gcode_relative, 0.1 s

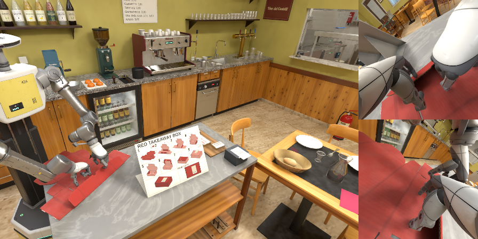R 565 -51 818, 0 1 -100, 0 100 1, 51, tips 11 4 134, 17 96 136, 6 47 80, -11 43 71. L 605 55 845, -7 0 -100, -99 9 7, 27, tips 15 -21 122, 17 -82 122, 7 -47 80, -11 -44 71. Base. Camera 1434 -615 1723, -36 79 -49, 90 43 3

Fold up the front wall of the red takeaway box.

T1 G91 G1 X0.0 Y0.0 Z0.0 A0.0 B0.0 C0.0 S33.2
T1 M100 (thumb) 0.0 2.5 -0.1
T1 M100 (index) 0.1 -2.0 -0.1
T2 G91 G1 X-0.3 Y-0.3 Z-0.2 A0.0 B0.0 C0.0 S12.3
